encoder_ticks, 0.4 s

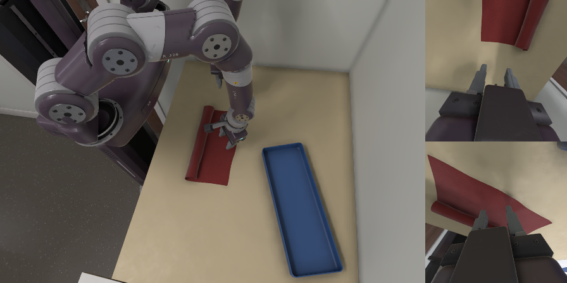R joints -27 60 27 88 22 21 -35, 323 -21 41, -26 1 -96, 63 -76 -18, 43. L joints -5 37 35 121 0 -13 -83, 290 167 112, 0 0 -100, -100 -2 0, 42. Torso joints 843. Base. Camera 450 -421 826, -20 43 -88, 97 23 -11
1739,2726,2350,3049,2296,2282,1651,43,1986,2471,2451,3421,2048,1896,1100,42,843,0,0,2048

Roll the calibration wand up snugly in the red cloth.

1724,2653,2378,3113,2330,2262,1630,43,1986,2470,2451,3422,2048,1895,1100,42,843,0,0,2048
